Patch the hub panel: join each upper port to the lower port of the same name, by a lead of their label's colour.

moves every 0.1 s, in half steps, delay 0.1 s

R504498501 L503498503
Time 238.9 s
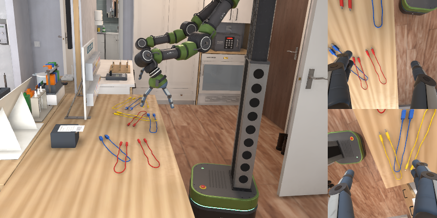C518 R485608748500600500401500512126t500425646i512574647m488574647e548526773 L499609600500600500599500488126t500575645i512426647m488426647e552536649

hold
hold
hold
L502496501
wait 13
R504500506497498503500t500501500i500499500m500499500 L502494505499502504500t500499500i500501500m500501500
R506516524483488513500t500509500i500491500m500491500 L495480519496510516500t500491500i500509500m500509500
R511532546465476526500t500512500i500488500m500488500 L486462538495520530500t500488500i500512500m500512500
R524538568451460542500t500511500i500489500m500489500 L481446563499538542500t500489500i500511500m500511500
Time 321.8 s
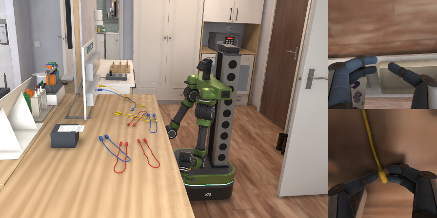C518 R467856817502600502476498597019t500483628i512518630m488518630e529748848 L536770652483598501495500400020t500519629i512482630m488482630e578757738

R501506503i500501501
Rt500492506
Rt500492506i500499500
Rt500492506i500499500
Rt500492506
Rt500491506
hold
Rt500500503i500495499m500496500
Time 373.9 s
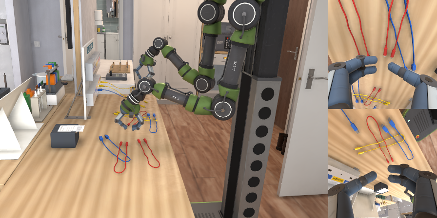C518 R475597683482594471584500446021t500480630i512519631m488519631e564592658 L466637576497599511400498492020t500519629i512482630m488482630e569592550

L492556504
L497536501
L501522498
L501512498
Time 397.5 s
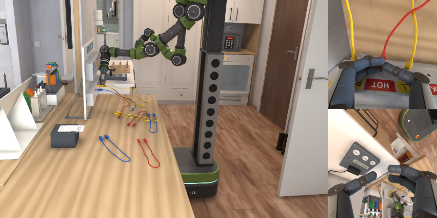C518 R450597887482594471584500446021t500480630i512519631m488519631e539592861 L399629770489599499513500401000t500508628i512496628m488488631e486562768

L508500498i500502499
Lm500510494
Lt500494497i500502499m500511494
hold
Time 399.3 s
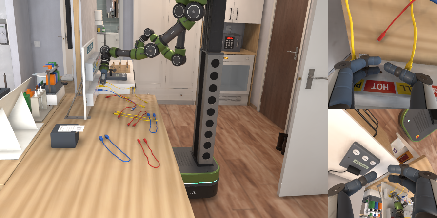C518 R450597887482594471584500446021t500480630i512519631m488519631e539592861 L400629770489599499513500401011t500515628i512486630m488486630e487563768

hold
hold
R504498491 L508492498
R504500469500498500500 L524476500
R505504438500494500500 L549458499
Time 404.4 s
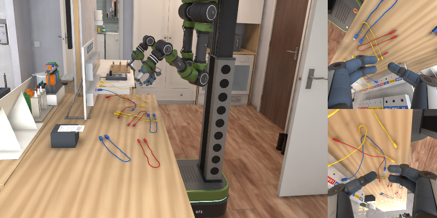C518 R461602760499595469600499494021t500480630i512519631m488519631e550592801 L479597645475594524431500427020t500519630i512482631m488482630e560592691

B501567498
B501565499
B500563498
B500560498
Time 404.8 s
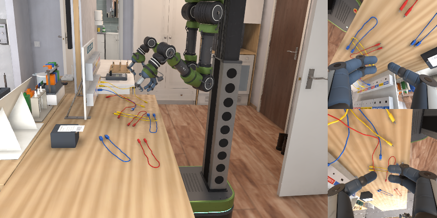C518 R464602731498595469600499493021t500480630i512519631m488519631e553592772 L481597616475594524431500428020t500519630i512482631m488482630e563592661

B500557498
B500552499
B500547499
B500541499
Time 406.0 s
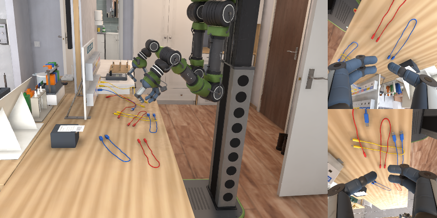C518 R469602687498595469600499492021t500480630i512519631m488519631e559592727 L485597572476594524430500428020t500519630i512482631m488482630e567592617

hold
hold
R488518490
R470538481503500499500
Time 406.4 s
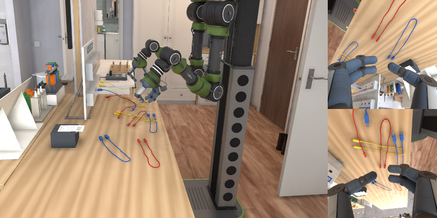C518 R469602688498595469600499492021t500480630i512519631m488519631e558592728 L485597572476594524430500428020t500519630i512482631m488482630e567592617

R449562472507498500500
R435578464513498499500
R424594456518498497500
R416606449523496498500
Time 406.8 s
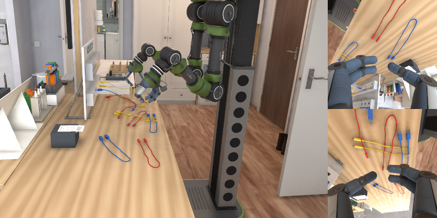C518 R462611684499596472600499493021t500480630i512519631m488519631e554592726 L485597572476594524430500428020t500519630i512482631m488482630e567592617

R416612449524496496500
R421614452523496498500
R437608462519496500500
R454600471513498501500
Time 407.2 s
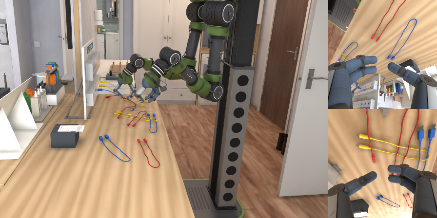C518 R449628676502599484600497495021t500480630i512519631m488519631e542591720 L485597572476594524430500428020t500519630i512482631m488482630e567592617

R475580484
R488560492
R497540498
R500524500500500500500
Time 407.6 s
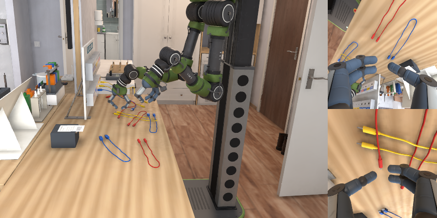C518 R443642673502600490600497495021t500480630i512519631m488519631e536590717 L485597572476594524430500428020t500519630i512482631m488482630e567592617

R502512501
hold
hold
hold
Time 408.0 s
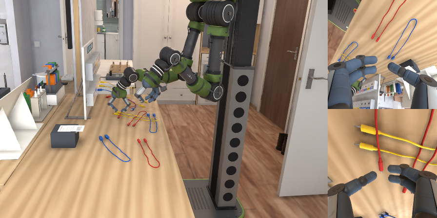C518 R443646672502600490600497495021t500480630i512519631m488519631e536590716 L485597572476594524430500428020t500519630i512482631m488482630e567592617

hold
hold
R501498503
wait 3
R501522503
R500542504499502502500
R500552504
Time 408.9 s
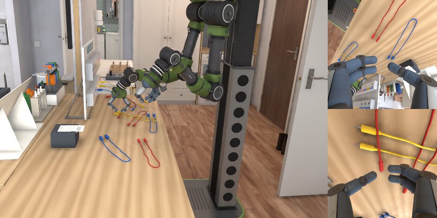C518 R442646673502600490600497495021t500480630i512519631m488519631e536590716 L485597572476594524430500428020t500519630i512482631m488482630e567592617

R501548503
R502536501
R502526501
R502516501
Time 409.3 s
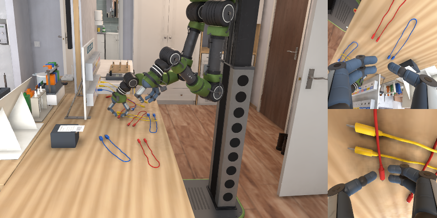C518 R442654673502599490600498494021t500480630i512519631m488519631e536590716 L485597572476594524430500428020t500519630i512482631m488482630e567592617

R502512501
hold
R503508502501500498500
Ri500499500
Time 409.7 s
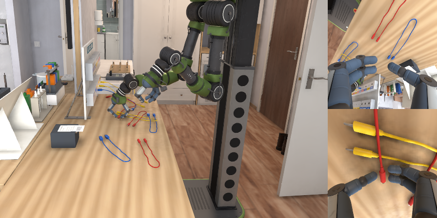C518 R442655673501599490600498494020t500481628i512519630m488519631e535589716 L485597572475594524430500428020t500519630i512482631m488482630e567592617

Rt500498502
R504508500
hold
hold
Rt500502502i500496500m500496500
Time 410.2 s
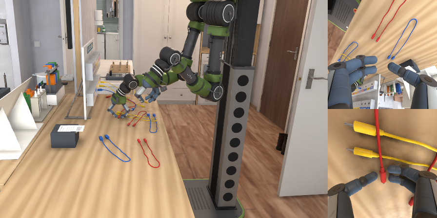C518 R442655673501600491600498494019t500482628i512518630m488519631e535589716 L485597572475594524430500428020t500519630i512482631m488482630e567592617

Rt500503501i500495500m500495500
Rt500504501m500495500
Rt500504501i500495500m500495500
Rt500503501i500495500m500495500
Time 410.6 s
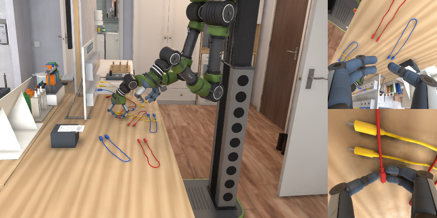C518 R441655673501600490600498494010t500486628i512513630m488513631e535589716 L485597572476594524430500428020t500519630i512482631m488482630e567592617

Rt500499502m500495500
Rt500500501i500500499m500499499
Rt500502499i500499499m500499498
Rt500504497i500498498m500498497
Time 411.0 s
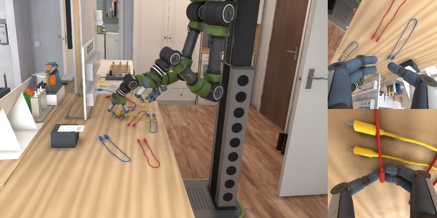C518 R442655673501600490600498494009t500486629i512512630m488512631e535589716 L485597572475594524430500428020t500519630i512482631m488482630e567592617

Rt500504498m500497498
Ri500497499
R505496503
R505488503
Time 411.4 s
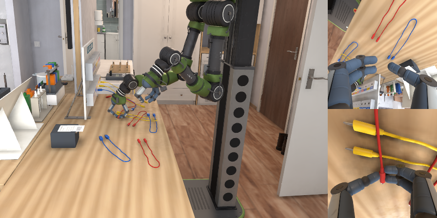C518 R442656673502600490600498494007t500487627i512512629m488512630e535589716 L485597572476594524430500428020t500519630i512482631m488482630e567592617

R505478503
R503468502
R502464501t500502499i500498499m500498499
R502462501
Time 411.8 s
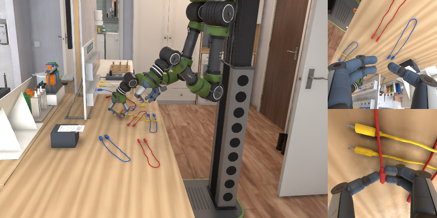C518 R442653673502600491600497494007t500487628i512512630m488512630e536590716 L485597572476594524430500428020t500519630i512482631m488482630e567592617

R502464501
R502468501
R502476501
R502484501
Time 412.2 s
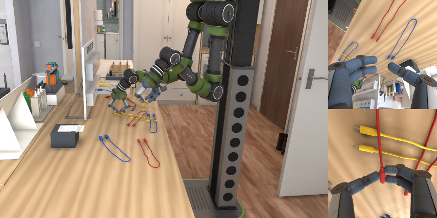C518 R442647673502600490600497494008t500487628i512512630m488512630e536590716 L485597572476594524430500428020t500519630i512482631m488482630e567592617

R502490501
hold
hold
hold
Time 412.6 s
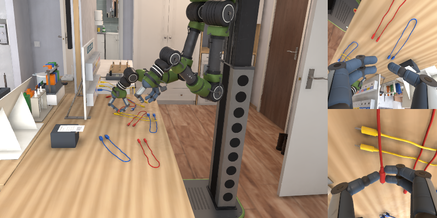C518 R442646673502600490600497494008t500487628i512512630m488512630e536590716 L485597572476594524430500428020t500519630i512482631m488482630e567592617

R513478491t500503499
R526456478499498502500t500505498i500496498m500496499
R546436465497494501500
R561428456497490501500i500495498
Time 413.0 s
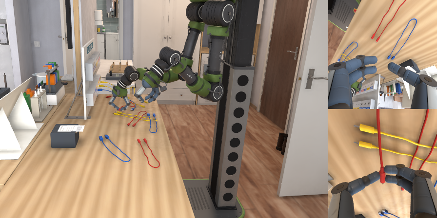C518 R445641670502599490600498495007t500488628i512512630m488512631e538590717 L485597572476594524430500428020t500519630i512482631m488482630e567592617

R578430448496488500500
R588438444494484501500t500506497i500494497m500495497
R597450441493482500500m500494497
R601460441493480500500t500507496i500493497
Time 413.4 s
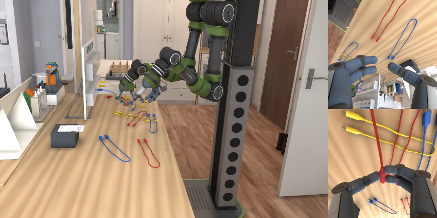C518 R456631663502599488600499502006t500488628i512511630m488511631e542591717 L485597572476594524430500428020t500519630i512482631m488482630e567592617

R604468441493480500500i500493496m500494497
R605472439493480500500t500508496
R607476440493480500500m500494497
R607476440493480500500t500507497i500494497
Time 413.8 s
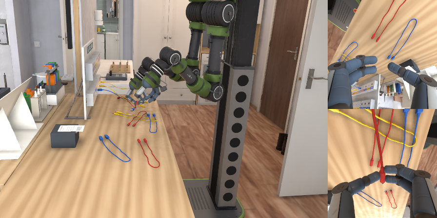C518 R472626653502599485599500513006t500488628i512511630m488511630e549592720 L485597572476594524430500428020t500519630i512482631m488482630e567592617

R607478440493480500500t500507496i500493496
R607478440494482498500
R603480442494484498500t500507496
R595480447494488498500t500506497i500494497m500495498
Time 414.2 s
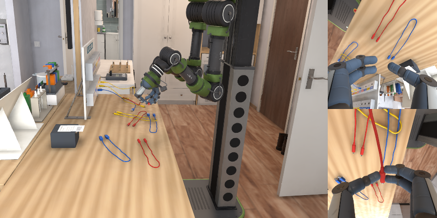C518 R489623643504598482597500523006t500488628i512511630m488511630e553592723 L485597572476594524430500428020t500519630i512482631m488482630e567592617

R581484455497492498500t500505498
R565486465i500495498
R542492479498498499500
Ri500495497m500496498
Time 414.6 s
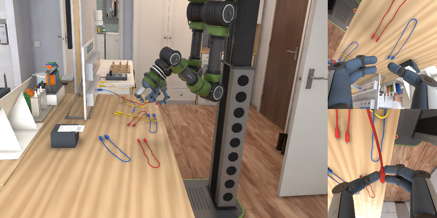C518 R501620636505598480596500527006t500488628i512511630m488511631e555592724 L485597572476594524430500428020t500519630i512482631m488482630e567592617

R511498498
hold
hold
hold
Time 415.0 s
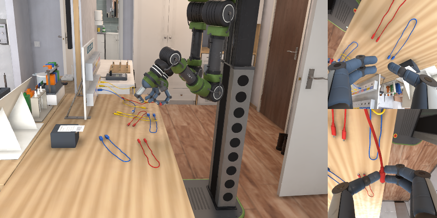C518 R503620635505598480596500527006t500488628i512511630m488511631e555592724 L485597572476594524430500428020t500519630i512482631m488482630e567592617

hold
hold
R493474500498500499500
R486448500497500498500
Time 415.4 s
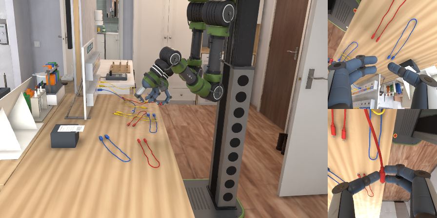C518 R503620635505598480596500528006t500488628i512511630m488511631e555592724 L485597572476594524430500428020t500519630i512482631m488482630e567592617

R476420501490500496500
R470402502483500496500
R465392503475498494500
R461388509472498492500
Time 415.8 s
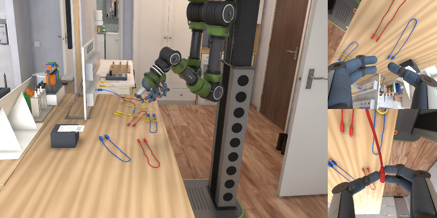C518 R499608634508596474596500528006t500488628i512511630m488511631e553592721 L485597572476594524430500428020t500519630i512482631m488482630e567592617

R458386514468498491500
R455388519466500490500
R452388524468500491500
R450392527469500492500
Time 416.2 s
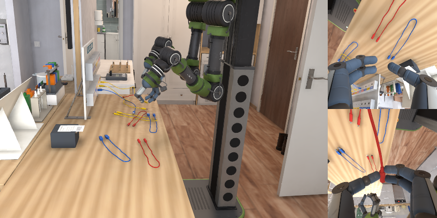C518 R492590636513590458596500528006t500488628i512511630m488511631e548592717 L485597572476594524430500428020t500519630i512482631m488482630e567592617

R451398528474500493500
R454408528478500493500
R462422526
R470438521492500497500
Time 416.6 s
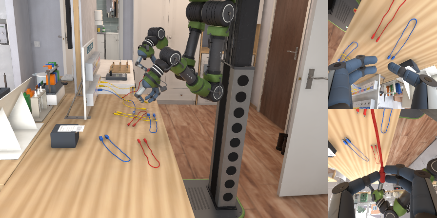C518 R484573640516582445596500528006t500488628i512511630m488511631e538590712 L485597572476594524430500428020t500519630i512482631m488482630e567592617

R483460513
R493478507
hold
hold
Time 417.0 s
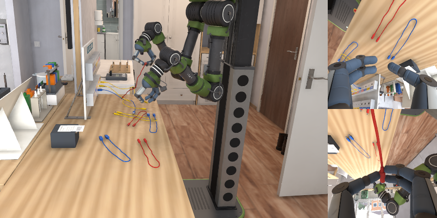C518 R481568641517581444596500528006t500488628i512511630m488511631e534588711 L485597572476594524430500428020t500519630i512482631m488482630e567592617

hold
hold
hold
hold
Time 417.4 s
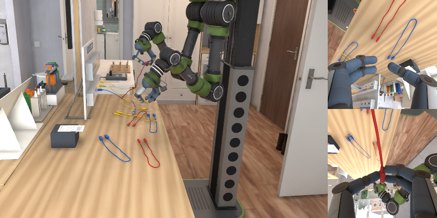C518 R481568641517581444596500528006t500488628i512511630m488511631e534588711 L485597572476594524430500428020t500519630i512482631m488482630e567592617

R488492523496502500500
R474482548489504498500
R461472577483508496500
R452464598478510498500
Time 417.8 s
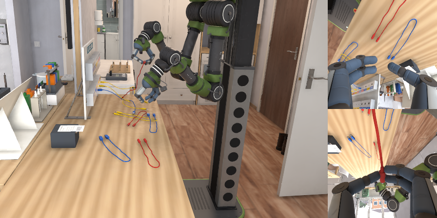C518 R479566645517579441596500527006t500488628i512511630m488511631e533588712 L485597572476594524430500428020t500519630i512482631m488482630e567592617

R450458613477512499500
R453452619476512501500
R456448621476514501500
R458446622477516502500
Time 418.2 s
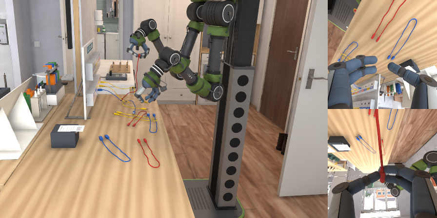C518 R470560662513571430598502521006t500488628i512511630m488511631e531589718 L485597572476594524430500428020t500519630i512482631m488482630e567592617

R459442621477518502500
R459440621479518503500t500507496m500495498
R455440619482518503500t500506496m500496498
R454440617483520501500
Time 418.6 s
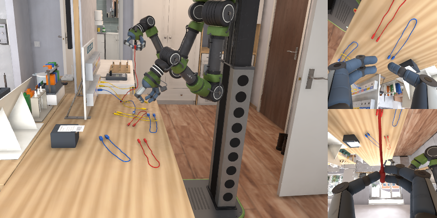C518 R462549683504561420599506509006t500488628i512511630m488511631e526587728 L485597572475594524430500428020t500519630i512482631m488482630e567592617

R450440615486520500500t500505497
R450442615486522500500
R447446616487522501500
R449450617488522500500
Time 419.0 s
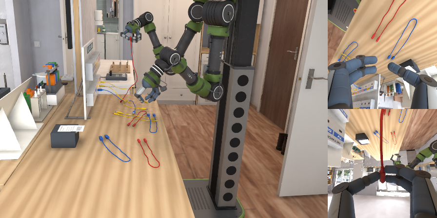C518 R453540701494554416600506497006t500488628i512511630m488511631e519584737 L485597572476594524430500428020t500519630i512482631m488482630e567592617

R447456620488522500500
R449462621488522500500
R449468624490522501500
R451474625492522502500
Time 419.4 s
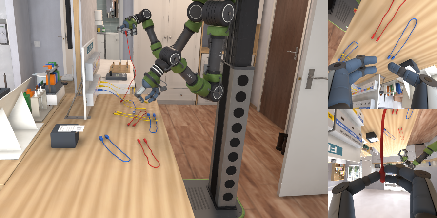C518 R444534720484548414599505485006t500488628i512511630m488511631e513580747 L485597572476594524430500428020t500519630i512482631m488482630e567592617

R454478627492522502500
R458480630491522504500
R463472628491520504500
R465462625488518504500
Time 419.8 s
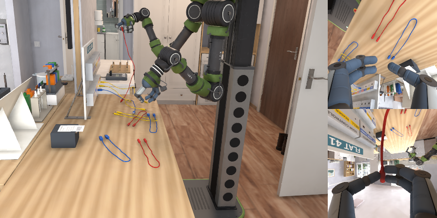C518 R437531738475544414597505475006t500488628i512511630m488511631e512577754 L485597572476594524430500428020t500519630i512482631m488482630e567592617

R472438610487514506500
R478416590486510508500
R486400560486504508500
R494396532487500506500
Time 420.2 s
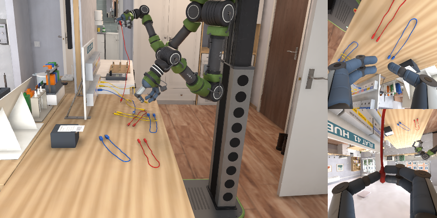C518 R432521756468537413594506468006t500488628i512511630m488511631e509570764 L485597572476594524430500428020t500519630i512482631m488482630e567592617

R501404510491496504500
R506420499492496502500
R505448496
hold
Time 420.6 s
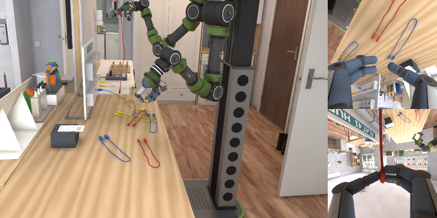C518 R432506758468532410595506469006t500488628i512511630m488511631e503562772 L485597572476594524430500428020t500519630i512482631m488482630e567592617

R504488498
hold
hold
hold
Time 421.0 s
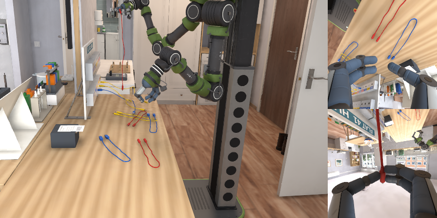C518 R432504758469531410595506469006t500488628i512511630m488511631e502560773 L485597572476594524430500428020t500519630i512482631m488482630e567592617

hold
hold
R505498496
hold
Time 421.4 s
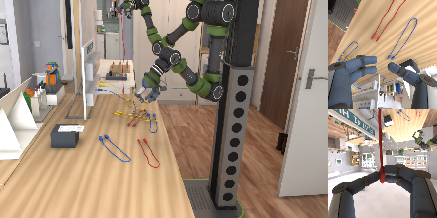C518 R432504758469531410595506469006t500488628i512511630m488511631e502560773 L485597572476594524430500428020t500519630i512482631m488482630e567592617

hold
R502498497
hold
hold
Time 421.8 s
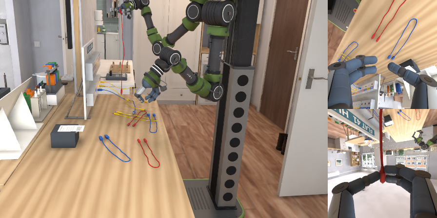C518 R432504758469531410595506469006t500488628i512511630m488511631e502561772 L485597572476594524430500428020t500519630i512482631m488482630e567592617

hold
hold
hold
hold
